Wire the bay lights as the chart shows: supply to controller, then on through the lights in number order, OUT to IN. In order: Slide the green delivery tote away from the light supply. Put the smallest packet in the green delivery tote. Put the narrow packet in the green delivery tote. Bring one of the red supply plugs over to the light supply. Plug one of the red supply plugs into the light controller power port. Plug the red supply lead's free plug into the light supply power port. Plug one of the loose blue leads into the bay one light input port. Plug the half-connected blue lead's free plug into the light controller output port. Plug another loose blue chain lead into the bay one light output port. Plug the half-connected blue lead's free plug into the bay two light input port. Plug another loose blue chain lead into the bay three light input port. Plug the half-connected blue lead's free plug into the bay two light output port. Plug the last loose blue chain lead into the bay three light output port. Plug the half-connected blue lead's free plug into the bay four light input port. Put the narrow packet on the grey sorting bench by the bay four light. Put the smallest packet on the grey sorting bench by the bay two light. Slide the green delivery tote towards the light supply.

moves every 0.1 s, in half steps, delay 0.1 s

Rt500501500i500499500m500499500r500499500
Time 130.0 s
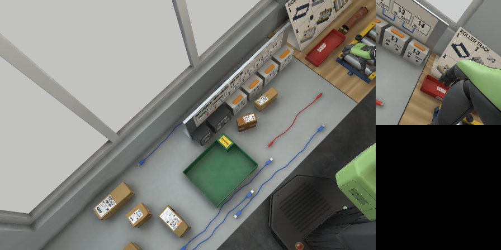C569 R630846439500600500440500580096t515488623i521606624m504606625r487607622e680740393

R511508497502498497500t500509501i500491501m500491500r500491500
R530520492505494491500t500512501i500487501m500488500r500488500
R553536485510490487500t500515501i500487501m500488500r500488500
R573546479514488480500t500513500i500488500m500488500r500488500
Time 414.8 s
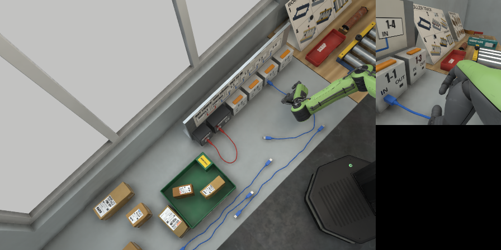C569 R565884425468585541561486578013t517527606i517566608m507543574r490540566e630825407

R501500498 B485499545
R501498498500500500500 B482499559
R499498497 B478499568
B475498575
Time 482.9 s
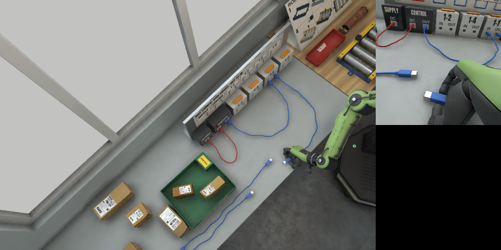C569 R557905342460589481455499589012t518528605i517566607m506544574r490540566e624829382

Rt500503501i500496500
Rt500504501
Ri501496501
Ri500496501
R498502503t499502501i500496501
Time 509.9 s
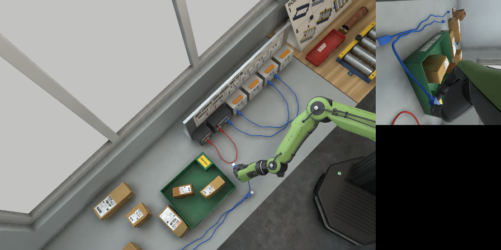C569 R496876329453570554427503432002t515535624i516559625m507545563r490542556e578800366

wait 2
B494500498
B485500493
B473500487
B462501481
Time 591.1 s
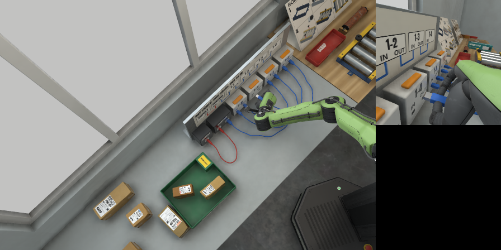C569 R529877417476586546569481570004t518533606i519559608m506545563r490543556e593821374

B519499483
R499498497 B511499490
hold
hold
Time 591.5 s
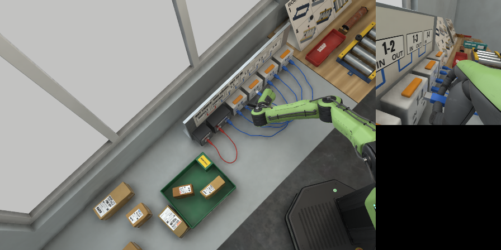C569 R528877420478586546571482567004t518533606i519559608m506545563r490543556e591821374

hold
hold
hold
hold
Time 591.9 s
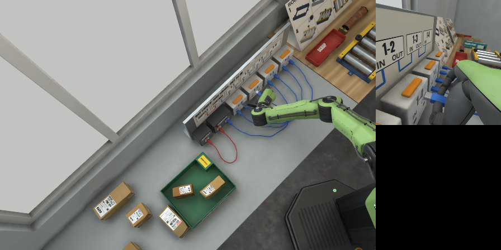C569 R529877420478586546572482567004t518533606i519559608m506545563r490543556e591821374

hold
hold
hold
hold
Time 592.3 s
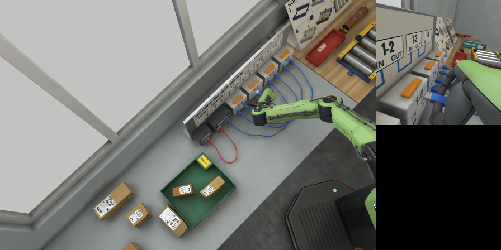C569 R529877420478586546572482567004t518533606i519559608m506545563r490543556e591821374

R497518501496502500500 B500500500
R496538502492502502500
R495550501490504501500
R493552500488504500500m500500501
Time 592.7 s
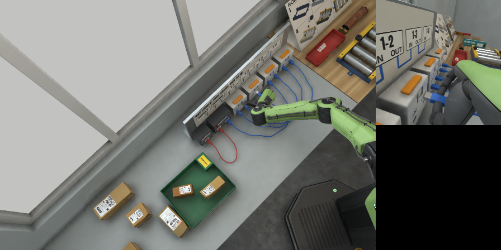C569 R529882421478587544573485567004t518533606i519559608m506545563r490543556e589823371

R493552500487504502500
R493552503489502503500
R493546503491502504500t500505498i501493497m500500499
R493538503492500502500t500506497i501493496
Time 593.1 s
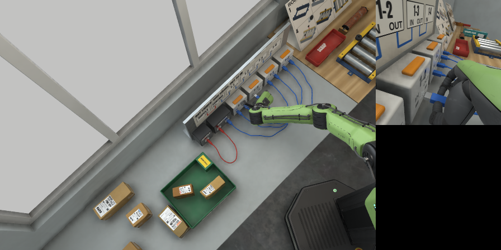C569 R527893421478590537574491566004t518533606i519559608m506545564r490543556e584825367

R493526503493500503500t500507497i501492496
R495516504t500504498i500494497
R496508502497500501500t500503498i500495497
R499502502i501495497
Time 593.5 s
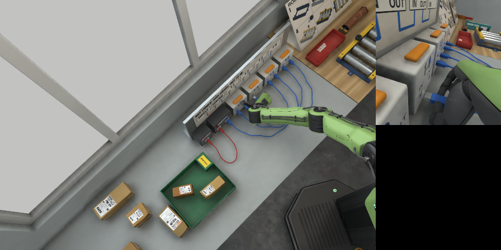C569 R526898422477591533575495566004t518533606i518559608m506545563r490543556e581826365

Rm500500501
hold
hold
R501498503501498503500
R499498506
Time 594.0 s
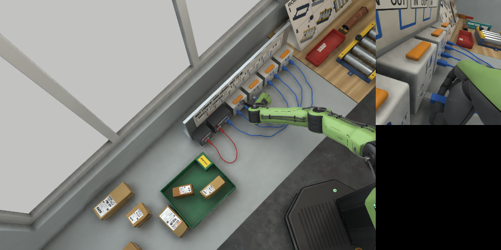C569 R526898422477592533575495566004t518533606i518559608m506545564r490543556e581826365

R497500505501498503500
R495500504
R496500502
R498498503
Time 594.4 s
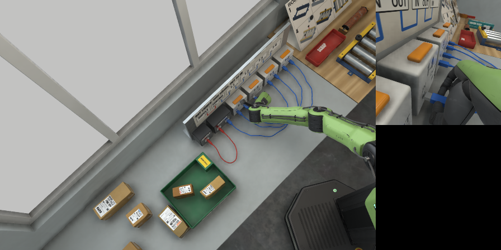C569 R525898423475591533574496567004t518533606i518559608m506545564r490543556e581825365

R497498505
R495500504
R495500504499500502500
R493500503
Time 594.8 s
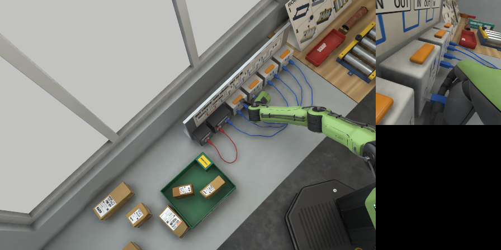C569 R525898424475591532574496567004t518533606i518559608m506545564r490543556e580825365

Ri501494497
Rt501504498i501493497
Rt501505498i501492496m500500499
Rt501506497
Rt501509496i502489494
Rt503516491i504483489m500500501r500500501
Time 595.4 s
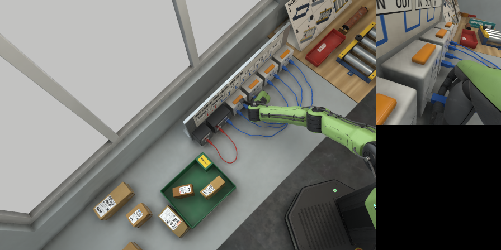C569 R524898424474591532574497567004t517533606i518559608m506545563r490543556e579825365

Rt503520488i505480486
hold
Rt503521488i505479486m500500499r500500499
R495500504498498499500
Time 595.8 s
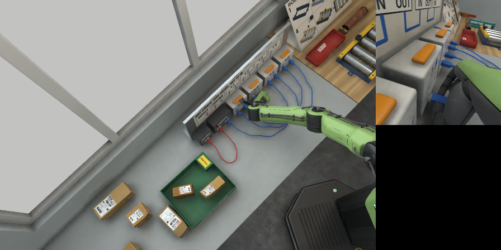C569 R524898424474591532574497567003t518534606i518559608m506545564r490543557e579825365

R494500506
R491498507
R491498507499500502500
R489498507
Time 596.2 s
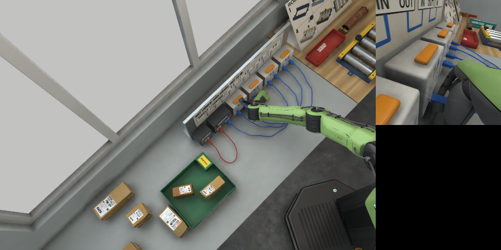C569 R523898425475591531573497568003t517534606i518559608m507545563r490543556e578824365

R488500509499500502500
R488500509
R488498509497498501500
R485498510
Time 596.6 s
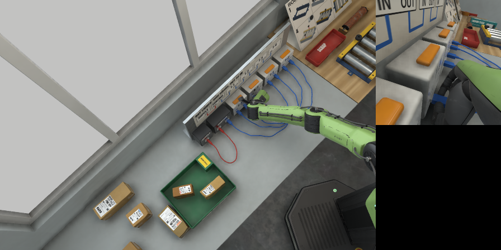C569 R523898425474592531573498568003t516534606i518559609m507545563r490543556e576824364

R484498511
R487500511
R487498511498498503500
hold
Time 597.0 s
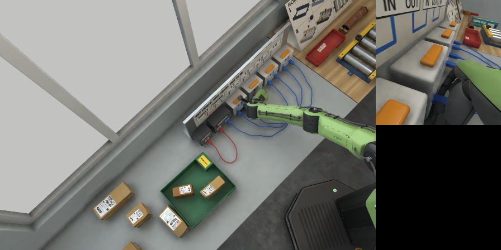C569 R522898426474592530573499568003t515534606i518559609m507545563r490543556e575823364

R485498510
R487498511
hold
hold
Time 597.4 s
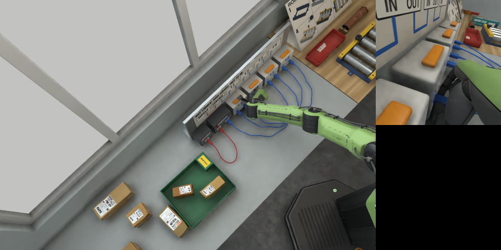C569 R522898426473592529573499568003t514534606i518559609m507545563r490543556e574823364

hold
R494498506500500500500
R497498505
R499500502
R501500498502500501500
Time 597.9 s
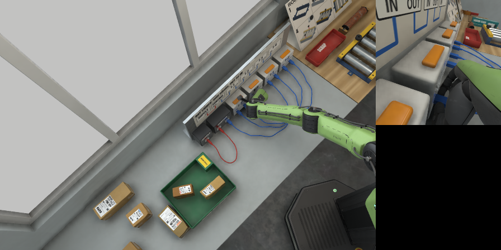C569 R522898426474592530573499568003t515534606i518559609m507545563r490543556e575823364

R504500498
R505500496501500498500
Rt504517490i504482488
Rt502514492i503485491m500501499
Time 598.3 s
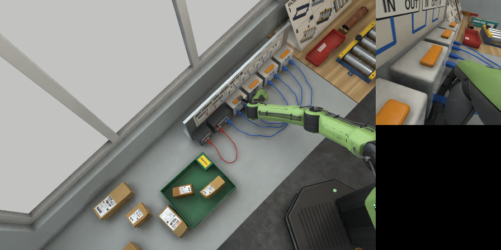C569 R522898426474591531573498568003t517533606i518559609m507545563r490543556e576824364

Rt502515491i503485490
Rt501513493i502487492
Rt501509495i501490494
hold
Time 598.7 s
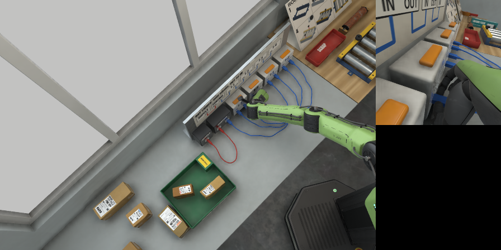C569 R522898426474592531573498568003t517534606i520558609m506546562r490543556e576824364

R499498497m500500501
Rt501512494i501487492
Rt501514493i502485491
R502500497t502516491i504484489
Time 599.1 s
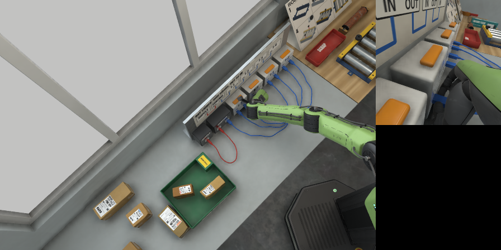C569 R522898426474592531573498568004t517533606i518559609m506546563r490543556e576824364

Rt502518489i504482487
Rt502520488i504480486
Rt501511495i502489494
Rt499500500i499500500
Rt500498500i499501500
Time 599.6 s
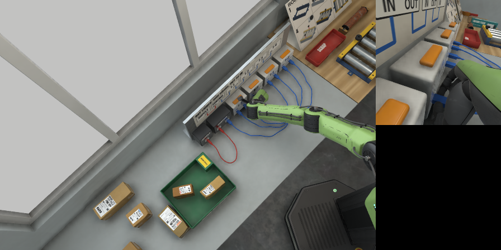C569 R522898426474592531573498568004t517533607i518559609m506546563r490543556e576824364

Rt500497501i500503500
R501500498t500496500i500504499
Rt500494501i499508499m500499503r500499502
Rt500497499i499505499m500498507r500498506
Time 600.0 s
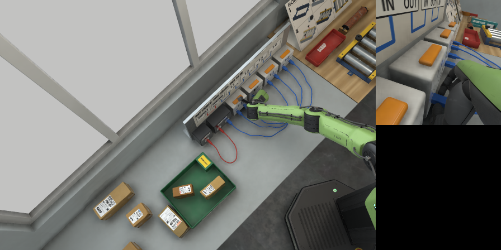C569 R522898425474592531573498568012t517528607i518564608m506545563r490543556e577824364

Rm500498507r500497507
Rm500499507r500498506
Rr500500504
Rm500500503r500500503
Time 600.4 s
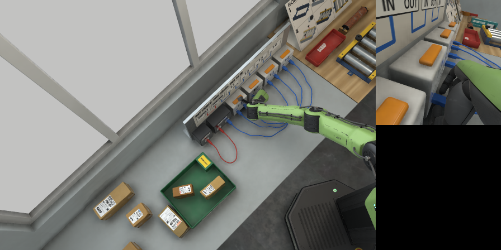C569 R522898426474592531573498568013t517527606i517567608m506543572r490540564e577824364

hold
R501488498501500498500
R503466495505502496500
R506444490510504492500
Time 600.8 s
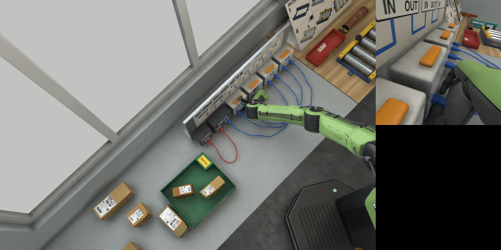C569 R522895425475591532574496567013t517527606i517567608m506543574r490540566e578824365

R515430479513506489500
R524422472516504489500
R528422468516504489500
R530424469517502491500
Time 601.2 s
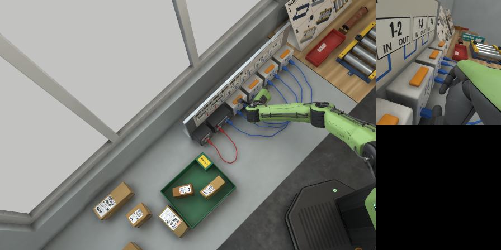C569 R526880420483589542575484564013t517527606i517567608m506543574r490540566e585822371

R527430470516498496500
R524442475515494498500
R518458481512494500500
R512476488507496500500
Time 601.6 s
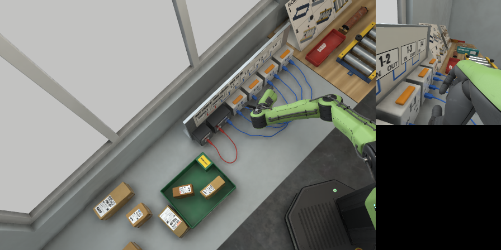C569 R531867415483584551573476564013t517527606i517567608m506543574r490540566e592819376

R505490496
hold
hold
hold
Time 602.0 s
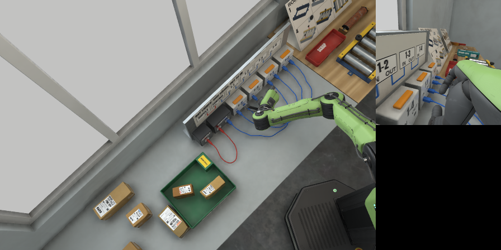C569 R532866415483584552572475564013t517527606i517567608m506543574r490540566e593818377

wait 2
Rt501498505i499504506
Rt501488514i498515515
Rt502476517i498529515
Rt499471512i500531508m500500501
